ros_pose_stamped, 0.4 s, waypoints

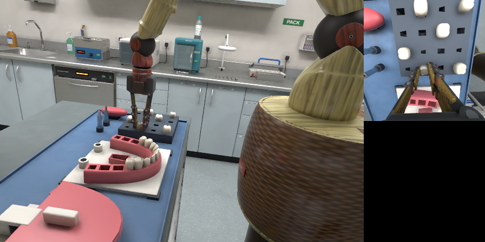R 534 -212 62, 0 0 -100, -99 12 0, 23. Base. Camera 415 565 404, -4 -92 -38, -100 0 10
pose: {position: {x: 0.5335, y: -0.2121, z: 0.0615}, orientation: {x: -0.664, y: 0.747, z: 0.000, w: 0.001}}
gripper: {position: 0.0231}
base: {forward: 0.0000, left: 0.0000, turn_left: 0.000}

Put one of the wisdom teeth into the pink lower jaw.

pose: {position: {x: 0.5354, y: -0.2064, z: 0.1093}, orientation: {x: -0.628, y: 0.778, z: 0.000, w: 0.002}}
gripper: {position: 0.0011}
base: {forward: 0.0006, left: -0.0003, turn_left: 0.000}
